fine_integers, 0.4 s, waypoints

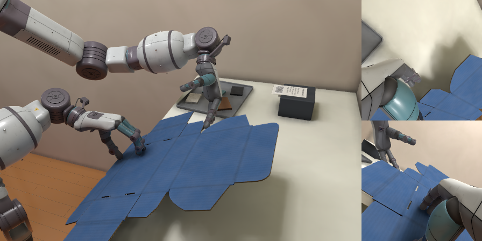R 448 446 815, 44 23 -87, 77 40 50, 73, tips 21 12 153, 30 105 155, 6 105 154. L 525 658 911, 25 -95 -17, -37 -26 89, 119, tips 21 14 152, 30 -130 154, 5 -131 154. Base. Camera 1113 106 1370, -65 54 -53, 66 75 -5
44845,44554,81534,14594,23921,6440,7258,2148,1158,15316,2971,10455,15469,596,10456,15402,52533,65793,91116,17652,-1571,5031,11900,2140,1356,15191,2993,-12960,15360,549,-13067,15446,0,0,0

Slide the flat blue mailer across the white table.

44942,44410,81083,14249,23449,7154,7389,2137,1085,15320,2964,10398,15469,603,10537,15503,55456,67791,91274,16311,906,5540,11900,2134,1349,15194,2995,-12960,15360,512,-13128,15450,2,15,1
